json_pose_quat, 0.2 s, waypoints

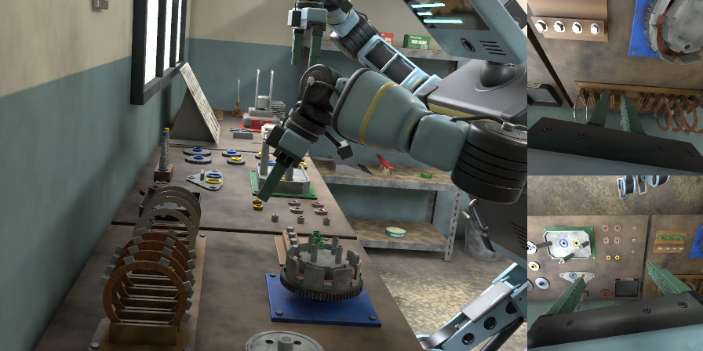R 458 -295 362, 0 0 -100, 0 100 0, 110. L 637 71 151, 40 -13 -91, 38 92 4, 24. Base. Camera 946 1064 434, -28 -93 -24, -96 27 8
{"right": {"position": [0.458, -0.295, 0.362], "rotation": [0.000, 0.000, 1.000, 0.000], "gripper": 0.110}, "left": {"position": [0.637, 0.071, 0.151], "rotation": [0.214, 0.194, 0.957, -0.025], "gripper": 0.024}, "base": [0.000, 0.000, 0.000]}

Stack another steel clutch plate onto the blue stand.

{"left": {"position": [0.672, 0.040, 0.145], "rotation": [0.293, 0.155, 0.943, -0.033]}}
